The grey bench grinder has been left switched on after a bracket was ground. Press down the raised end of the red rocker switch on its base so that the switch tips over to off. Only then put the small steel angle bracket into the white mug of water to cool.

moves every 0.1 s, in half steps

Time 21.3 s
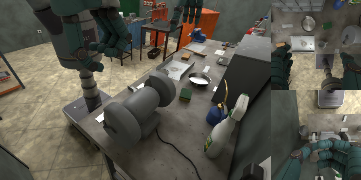C539 R471547344500600500564500577000t500499729i537517675m500520675r463517675e395397399 L567539453500600500437500422202t500620732i537383734m500383734r463383734e498395521

Rt500499503
Rm500499499
Rt500501501 Li500492497r500492497
Li500476489r500476489
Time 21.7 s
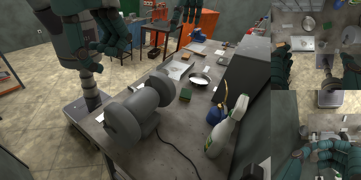C539 R471547345500600500564500577000t500498732i537517673m500519674r463517673e395397399 L567539453500600500437500422202t500620732i537381734m500383734r463381734e498395521

Rt500501500m500499500 Li500471485r500471485
Rt500501500 Li500471482r500471482
Rt500501500 Li500479486r500479486
Li500485489r500485489
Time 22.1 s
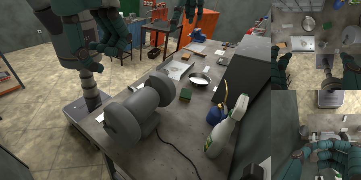C539 R471547345500600500564500577000t500499732i537517673m500518674r463517673e395397399 L567539453500600500437500422202t500619732i537346714m500383734r463346714e498395521

Li500490492r500490492
hold
hold
hold
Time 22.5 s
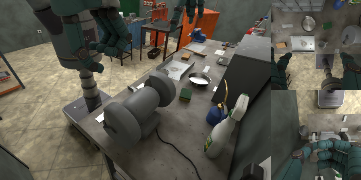C539 R471547345500600500564500577000t500500732i537517673m500518674r463517673e395397399 L567539453500600500437500422202t500619732i537336707m500383734r463336707e498395521

hold
hold
hold
hold
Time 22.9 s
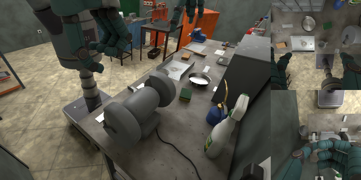C539 R471547345500600500564500577000t500500732i537517673m500518674r463517673e395397399 L567539453500600500437500422202t500619732i537336707m500383734r463336707e498395521

R496512516502514491500 Lt500496500m500505500
R494528529501526483500 L499496502500502500500t500490500m500510500
R491536534502532479500 L497496503500504500500t500488500m500512500
R494532535502532479500 Lt500490500m500511500
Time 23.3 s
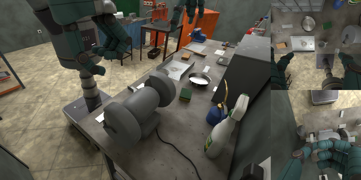C539 R471553349510600500575493566000t500500732i537517673m500518674r463517673e391395399 L567539453500600500436500423188t500610732i537336707m500394735r463336707e498395521

R494532535502532479500 L499496502500502500500t500492500m500511500
R496532537502532479500 Lt500494500m500511500
R496534535504532478500 L499498502499502498500t500494499m500511499
R494534535504532480500 L499498502499504498500t500493499m500511500
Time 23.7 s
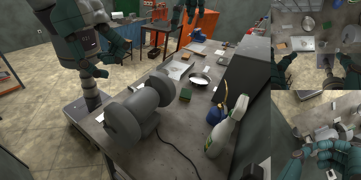C539 R471561356524597497586480546000t500500732i537517673m500518674r463517673e387393400 L567539453500600500435500424165t500601733i537336707m500408735r463336707e498395521

R494534535502532480500 Lt500492499m500512500
R494534537502530479500 L499496502500502500500t500492500m500513500
R497534539502530479500 L499496502500502500500t500491500m500512500
R496534537502532479500 L498496501500502500500t500491500m500512500
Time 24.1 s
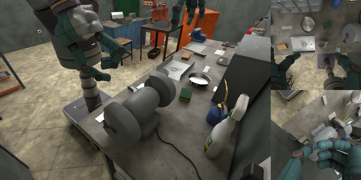C539 R471569362537592491591466524000t500500732i537517673m500518674r463517673e385394398 L567539453500600500433500426140t500592732i537336707m500424734r463336707e498395521

R496536537504532480500 L498496501500502500500t500491500m500512500
R496536537504530480500 L499498502500502500500t500490500m500512500
R495536537502530480500 L499498502500502500500t500490500m500512500
R497534539502530479500 L497498503500504500500t500489500m500512500
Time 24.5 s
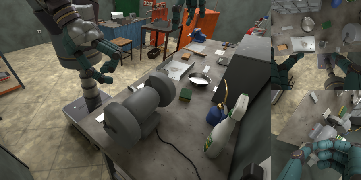C539 R470577369547586482588452501000t500500732i537517673m500518674r463517673e385399392 L567539453500600500432500427114t500581732i537336707m500438734r463336707e498395521

R497536539502532479500e503562449 Lt500490500m500512500
R498536536504532478500e509570447 L499496502498502501500t500490500m500512500
R498536536504530480500e518576449 L498496501498502501500t500490500m500512500
R499536538502530480500 L501496502500502500500t500488500m500512500
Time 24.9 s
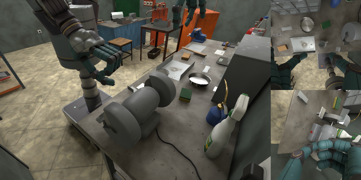C539 R471585376554579471577440480000t500500732i537517673m500518674r463517673e387412383 L567539453500600499430500428088t500569732i537336707m500453735r463336707e498395522

R499538538502530479500 L499498502500502500500t500488500m500512500
R501538537502530479500 L499498502500504500500t500488500m500512500
R502546533502530479500 Lt500488500m500512500
R505554530501528481500 L496496501500502500500t500488500m500505500
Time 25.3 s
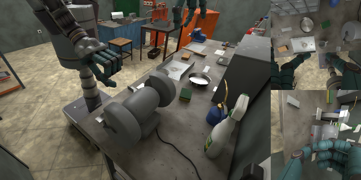C539 R471593383557571459561430462000t500500732i537517673m500518674r463517673e395433373 L567539453500600499429500430059t500555732i537336707m500468735r463336707e498395522

R511558515500520487500 L498496501500502500500t500488500m500505500
R515556502500508494500 L498496501t500488500
R515550493 L499496502500502500500t500487500m500502500
R510538493 Lt500487500
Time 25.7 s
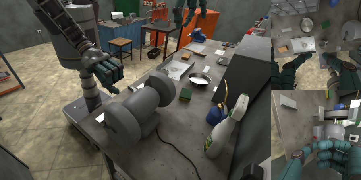C539 R474606384557568453552426457000t500500732i537517673m500518674r463517673e403453369 L567539453500600499428500431040t500540732i537336707m500473735r463336707e498395522

R505520494 Lt500498499m500504499
Lt500492497i500506505m500515495r500506505
Lt500495500i500500499m500499500r500500499
Lt500494499i500502502m500504499r500502502
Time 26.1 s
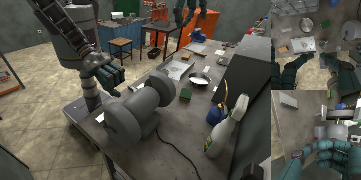C539 R474609383557568454553427457000t500500732i537517673m500518674r463517673e403455369 L567539453500600499428500431022t500532731i537339709m500481732r463339709e498395522

Lt500502501i500496497m500492502r500496497
Lt500500501i500498499m500498501r500498499
R498494501 L497494503i500499499m500495502r500499499
Lm500497501
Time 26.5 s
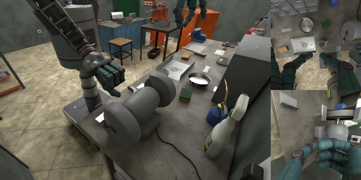C539 R474608383557568454553427457000t500500732i537517673m500518674r463517673e403455369 L567539453500600499428500431028t500531732i537336707m500475734r463336707e498395522

R497494503
L496496501
hold
hold
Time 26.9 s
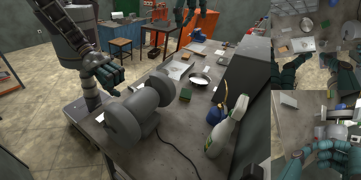C539 R474608383557568454553427457000t500500732i537517673m500518674r463517673e403454369 L567539453500600499428500431029t500530732i537336707m500473735r463336707e498395522

hold
hold
hold
hold
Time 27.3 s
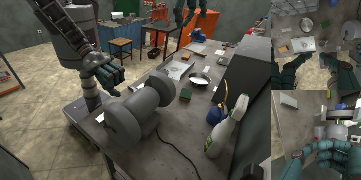C539 R474608383557568454553427457000t500500732i537517673m500518674r463517673e403454369 L567539453500600499428500431029t500530732i537336707m500473735r463336707e498395522

hold
hold
hold
hold
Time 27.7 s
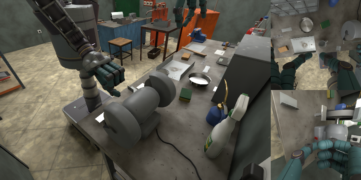C539 R474608383557568454553427457000t500500732i537517673m500518674r463517673e403454369 L567539453500600499428500431029t500530732i537336707m500473735r463336707e498395522

hold
hold
hold
hold
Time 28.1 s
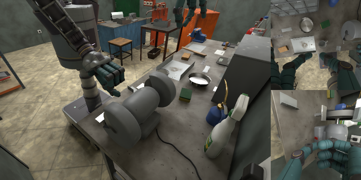C539 R474608383557568454553427457000t500500732i537517673m500518674r463517673e403454369 L567539453500600499428500431029t500530732i537336707m500473735r463336707e498395522

hold
hold
hold
hold
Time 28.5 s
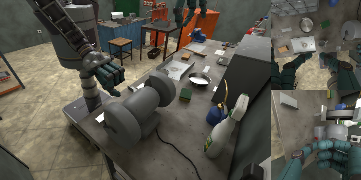C539 R474608383557568454553427457000t500500732i537517673m500518674r463517673e403454369 L567539453500600499428500431029t500530732i537336707m500473735r463336707e498395522

hold
hold
hold
hold
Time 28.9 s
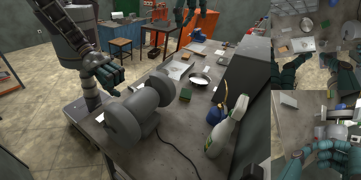C539 R474608383557568454553427457000t500500732i537517673m500518674r463517673e403454369 L567539453500600499428500431029t500530732i537336707m500473735r463336707e498395522

hold
hold
hold
hold
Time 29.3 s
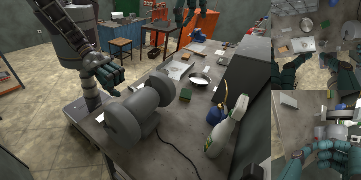C539 R474608383557568454553427457000t500500732i537517673m500518674r463517673e403454369 L567539453500600499428500431029t500530732i537336707m500473735r463336707e498395522

hold
hold
hold
hold
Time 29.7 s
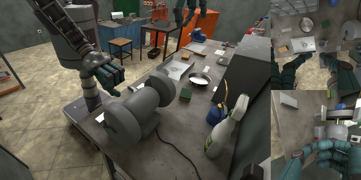C539 R474608383557568454553427457000t500500732i537517673m500518674r463517673e403454369 L567539453500600499428500431029t500530732i537336707m500473735r463336707e498395522

hold
hold
R511526488500502500500
R524554476e513556496
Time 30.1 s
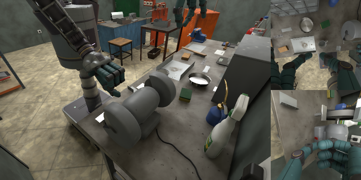C539 R475610382557568454553427457000t500500732i537517673m500518674r463517673e404456369 L566539453500600499428500431029t500530732i537336707m500473735r463336707e498395522

R527564471e511562495
R524552474e510548497
R520536477e511532501
R521520479e509516502
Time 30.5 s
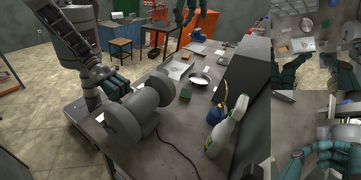C539 R481622376557568453552427457000t500500732i537517673m500518674r463517673e406466368 L567539453500600499428500431029t500530732i537336707m500473735r463336707e498395523

R521508481e507504502
R520500483e505500503
R515498489e505498503
R512496490e505498503
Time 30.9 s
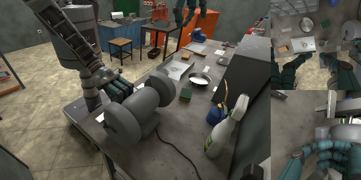C539 R485624372557568454553427457000t500500732i537517673m500518674r463517673e407467369 L567539453500600499428500431029t500530732i537336707m500473735r463336707e498395523

R510494491e505498503
R511494488e505500503
R513492488t500502500e502500501
R511490488t500503500e502498501
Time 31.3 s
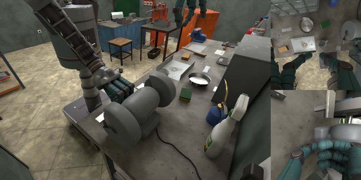C539 R486624372556569454553428456000t500497733i537517673m500518674r463517673e407465369 L566539453500600499428500431029t500530732i537336707m500473735r463336707e498395522

R512486490498500499500t500504499e502494501
R510482491t500506498e501496502 L494502500
R508480493t500508497 L458520494496500493500
R505478494t500510496 L422538484490500488500
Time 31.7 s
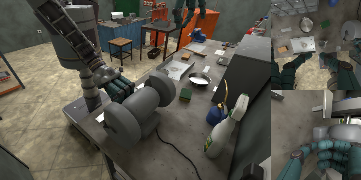C539 R486622372555569454554428456000t500494735i537517673m500518674r463517673e407463369 L564541452501600498428500431029t500530732i537336707m500473735r463336707e497394523

R501476498t500511495 L400544480487500485500
R499480498t500511495 L400544480489500485500
R490486509t500505497 L402548479489500485500
R479486519t500498501 L404548479488500487500
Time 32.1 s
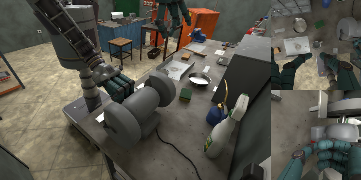C539 R486618372556569454553427457000t500504730i537517673m500518674r463517673e406461369 L544552447513599490428502431029t500530732i537336707m500473735r463336707e486387520

R469482522 L413542482490500488500e459488454
R465480523t500497502 L424536485491500490500e458492444
R464480519t500498501 L431532487493500492500e448496430
R463476515 L436532488493500492500e436500419
